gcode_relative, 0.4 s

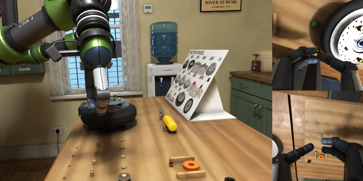R 448 -381 168, 0 0 -100, -20 98 0, 16, tips 0 -17 130, 12 16 131, -12 16 130. L 385 83 111, 0 0 -100, 25 -97 0, 0, tips 0 7 130, 12 -11 131, -12 -6 130. Base. Camera 486 -800 284, 7 98 -18, 100 -8 -4

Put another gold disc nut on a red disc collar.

T1 G91 G1 X0.1 Y-0.4 Z-0.2 A0.0 B0.0 C0.0 S16.1
T2 G91 G1 X19.5 Y-40.2 Z14.6 A0.3 B0.0 C-2.8 S0.0
